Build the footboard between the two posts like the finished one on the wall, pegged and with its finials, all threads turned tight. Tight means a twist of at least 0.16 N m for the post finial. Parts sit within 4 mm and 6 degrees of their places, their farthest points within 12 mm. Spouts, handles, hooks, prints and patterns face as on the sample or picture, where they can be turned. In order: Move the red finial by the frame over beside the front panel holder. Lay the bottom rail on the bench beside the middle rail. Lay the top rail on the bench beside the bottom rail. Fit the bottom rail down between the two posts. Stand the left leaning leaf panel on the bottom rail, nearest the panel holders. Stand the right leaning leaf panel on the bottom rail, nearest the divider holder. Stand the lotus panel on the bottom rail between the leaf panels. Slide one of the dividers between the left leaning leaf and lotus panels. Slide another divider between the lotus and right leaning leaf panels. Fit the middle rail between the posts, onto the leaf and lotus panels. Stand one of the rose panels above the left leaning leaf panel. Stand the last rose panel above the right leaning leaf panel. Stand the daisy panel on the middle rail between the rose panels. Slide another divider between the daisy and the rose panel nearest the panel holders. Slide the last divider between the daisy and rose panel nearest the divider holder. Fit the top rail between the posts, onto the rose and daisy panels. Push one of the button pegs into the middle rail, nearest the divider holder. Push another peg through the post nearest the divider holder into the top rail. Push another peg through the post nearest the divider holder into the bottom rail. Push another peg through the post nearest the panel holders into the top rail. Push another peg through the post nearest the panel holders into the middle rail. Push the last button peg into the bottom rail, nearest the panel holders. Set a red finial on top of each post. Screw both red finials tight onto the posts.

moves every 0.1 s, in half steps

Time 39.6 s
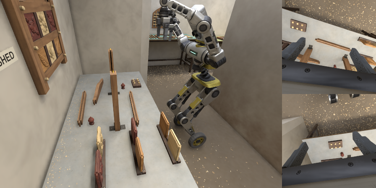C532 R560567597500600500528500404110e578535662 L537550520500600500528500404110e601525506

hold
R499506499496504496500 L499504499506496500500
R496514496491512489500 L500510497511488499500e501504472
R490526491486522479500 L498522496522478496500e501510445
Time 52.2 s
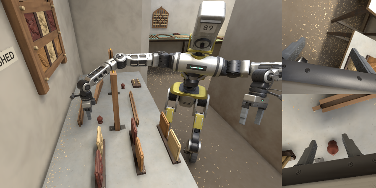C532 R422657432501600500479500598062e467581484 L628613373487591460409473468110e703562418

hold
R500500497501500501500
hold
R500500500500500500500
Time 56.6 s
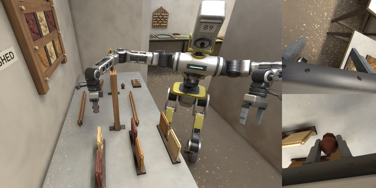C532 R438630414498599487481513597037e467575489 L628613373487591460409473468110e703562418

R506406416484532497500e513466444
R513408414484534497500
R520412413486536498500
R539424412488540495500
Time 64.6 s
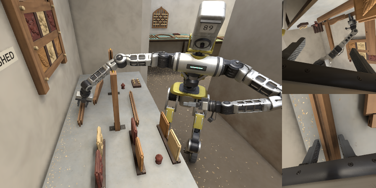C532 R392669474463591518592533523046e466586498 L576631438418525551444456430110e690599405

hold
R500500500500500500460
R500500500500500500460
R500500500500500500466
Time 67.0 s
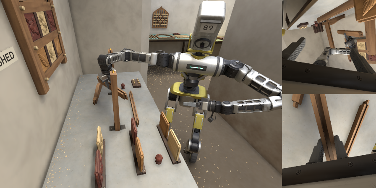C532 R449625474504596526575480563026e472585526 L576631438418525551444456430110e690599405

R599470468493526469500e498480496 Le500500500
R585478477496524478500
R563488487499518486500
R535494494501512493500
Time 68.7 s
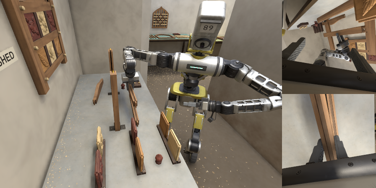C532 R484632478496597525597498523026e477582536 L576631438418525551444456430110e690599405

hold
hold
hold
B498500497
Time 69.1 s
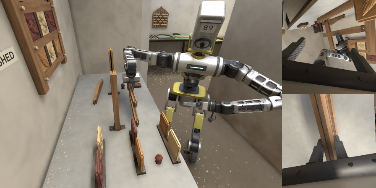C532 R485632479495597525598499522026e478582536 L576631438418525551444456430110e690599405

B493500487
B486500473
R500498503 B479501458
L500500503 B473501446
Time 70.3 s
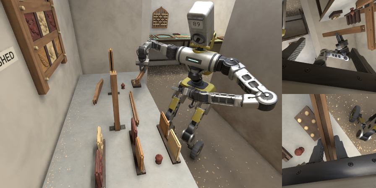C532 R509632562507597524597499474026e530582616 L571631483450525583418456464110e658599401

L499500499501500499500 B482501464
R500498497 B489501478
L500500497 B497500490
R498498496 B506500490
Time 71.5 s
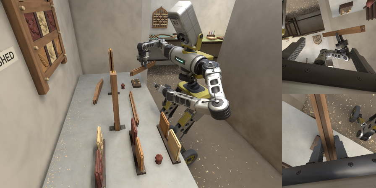C532 R511632586516597520579499439026e551582628 L538631490486525596410457498110e586599381

B542497438
B535498447
B527499460
R501496499 L501500499 B517499475
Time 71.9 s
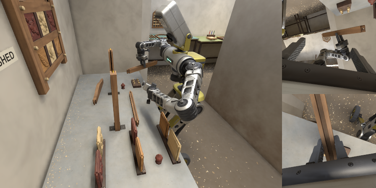C532 R509632593519597517569499428026e556582629 L522631494501525597410457512110e551599379

R500498497 B507499489
R499498499 L501500499
hold
hold
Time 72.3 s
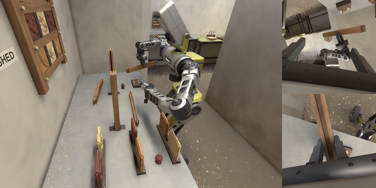C532 R509632595519597516567499426026e556582629 L519631496504525597411457514110e547599379

hold
hold
hold
R500488500e500490500 L500490500e500490500
R500472500e500474500 L500474500e500474500
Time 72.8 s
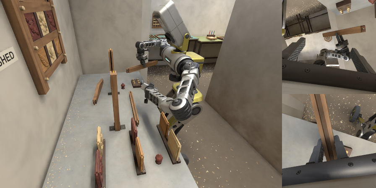C532 R509631595519597516567499426026e556581629 L519630496504525597411457514110e547598379

R500458500e500460500 L500458500e500460500
R500448500e500456500 L500450500e500452500
R500444500e500456500 L500446500e499448499
R500450500e500456500 L500452500e500454500
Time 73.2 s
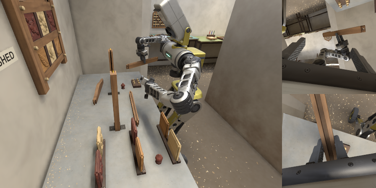C532 R509622595519597516567499426026e556572629 L519622496504525597411457514110e547588379

R500458500e500456500 L500458500e500458500
R499468499e500458500 L500470500e501464501
R500484500e500472500 L500484500e501480501
Le500494500
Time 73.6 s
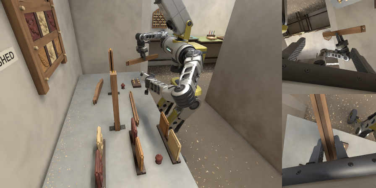C532 R509614595519597516567499426026e556564629 L519613496504525597411457514110e547581379

hold
hold
hold
R498502482497498497500 L498506482491498498500
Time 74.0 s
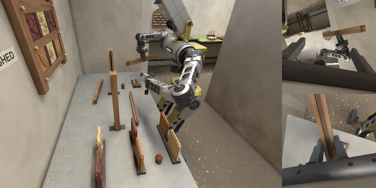C532 R509614595519597516567499426026e556564629 L519613496504525597411457514110e547581379

R497510462495496493500 L494512462483498495500e519474488
R495520437491494489500 L491520438471496490500
R493526415488490486500 L489526417460492488500
R489532401485488487500 L486528399451490485500
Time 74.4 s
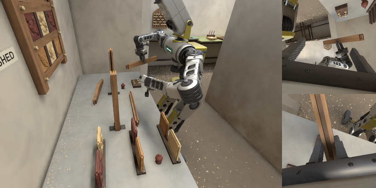C532 R508618582526596512570490429026e543563629 L517617483502544590408466519110e553572376

R490536391485486487500 L487528386447488484500
R491538387485484489500 L490524377442484483500e550448489
R491538387484482491500 L494518376441482485500
R492538390484480494500 L497512376441482487500
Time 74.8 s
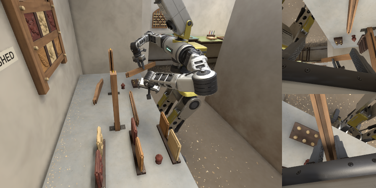C532 R506626562532594506576478438026e518566621 L515622461501572569403482519110e564561373

R492540390487478496500 L498508374440482489500
R493542391489476501500e404528421 L501502371440480489500
R492544393489474503500e412524412 L503498374441478490500
R493546394492470509500 L505494384446480494500
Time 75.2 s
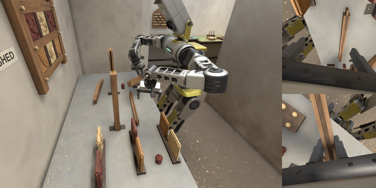C532 R505636536533594503585471456026e497572604 L515623431500596528400498507110e572559372

R496548394495468512500 L508490399453482495500
R498550395499462516500 L506490425464486498500
R498550398502458521500 L505492450476492500500
R498552401505456524500 L503496476487498499500
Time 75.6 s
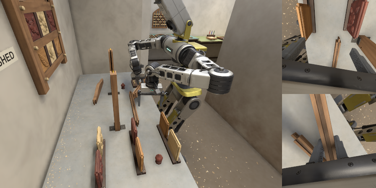C532 R504647513521597511597481482026e483580578 L516621414499600502400499497110e575559372

R499552402508456524500
R498548407511456521500e491516355
R497542417512460519500
R498532436511470515500 L500500500
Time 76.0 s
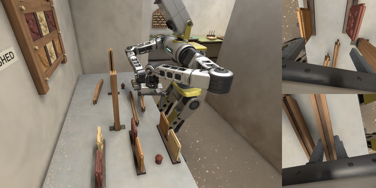C532 R504657496503598521599495509026e481585547 L516621413500600500400500497110e575559372

R501524457508480510500
R498528479
R498536493
R500534500
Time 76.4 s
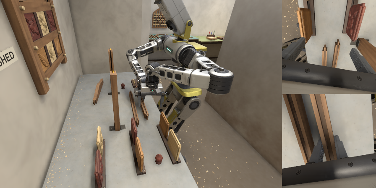C532 R504665488495597525598500521026e484589538 L516621413500600500400500497110e575559372

R501528501
hold
R500504500
hold
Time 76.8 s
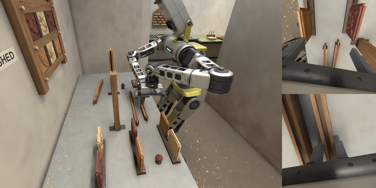C532 R504669488495597525598500521026e485591538 L516621413500600500400500497110e575559372

hold
R500500500500498500518
hold
R500498500500500500500
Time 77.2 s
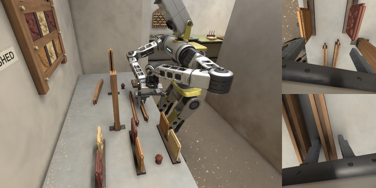C532 R504669488494597525598500522044e485591538 L516621413500600500400500497110e575559372

hold
R500496500
R500482500
R500464500
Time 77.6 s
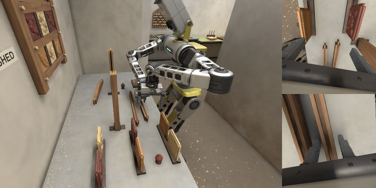C532 R504666488495597525598500522044e485590538 L516621413500600500400500497110e575559372

R500448500
R499442501500500500510
R495456509499500499500
R490474520496500499500
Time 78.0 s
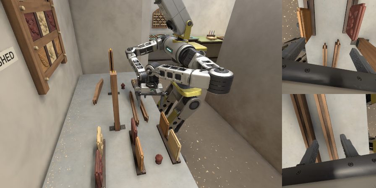C532 R504656489495597524598500522054e482585541 L516621413500600500400500497110e575559372

R478482542490500499500
R465482565484498499500e484468599
R453478585480498498500e493466633
R448474596479498497500e509466657
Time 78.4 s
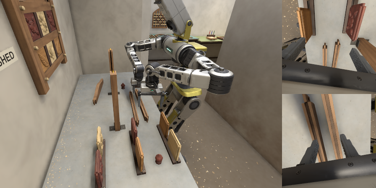C532 R495651504496599512597502522054e480579561 L516621413500600500400500497110e575559372

R446472599477498495500e530464664
R443472599476498497500
R440472597473498500500
R434470594473498503500
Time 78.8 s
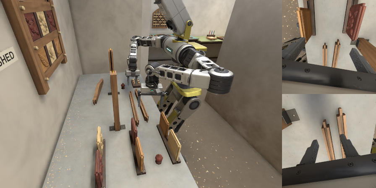C532 R483645525497600492597505524054e490572595 L516621413500600500400500497110e575559372

R427468590472498504500
R419468583469498507500
R412466574468498512500
R404464564467498516500
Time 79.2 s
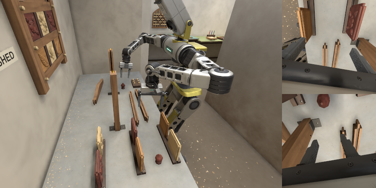C532 R465638542491595469596517523054e509568615 L516621413500600500400500497110e575559372

R393470549465500517500
R384478536467502519500
R379494512472504516500e472510480
R380512489481504512500e446518459
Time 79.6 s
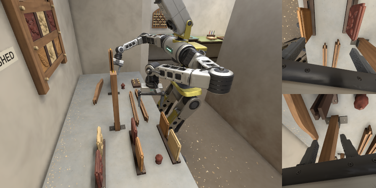C532 R440634548479584449594532515054e511569616 L516621414500600500400500497110e575559372

R388532466489506506500e423526436
R398548451496508502500e418532421
R409550445499508499500
R422548449500506497500
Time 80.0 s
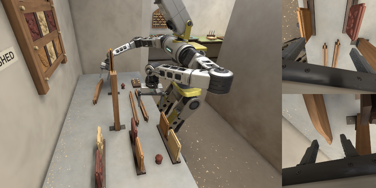C532 R421642540476581447594534509054e495576601 L516621413500600500400500497110e575559372

R446540462501504499500
R466530475
R485516487
R495506493
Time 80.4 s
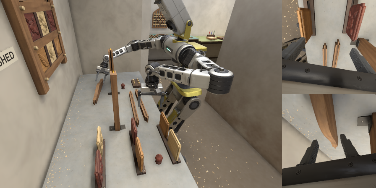C532 R412649534476582448594533507054e489581590 L516621413500600500400500497110e575559372

hold
hold
hold
hold
R494518497
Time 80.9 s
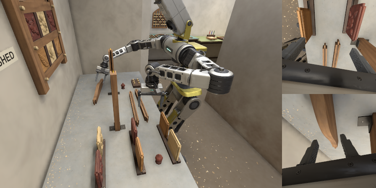C532 R412649534475582448594533508054e489581590 L516621413500600500400500497110e575559372

R488538495
R483562492
R477572493500502500500
R480566493
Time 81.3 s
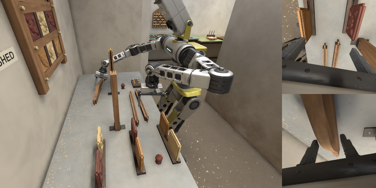C532 R408662532476582448594533507054e487589580 L516621413500600500400500497110e575559372

R486546495
R493522499
hold
R499500501
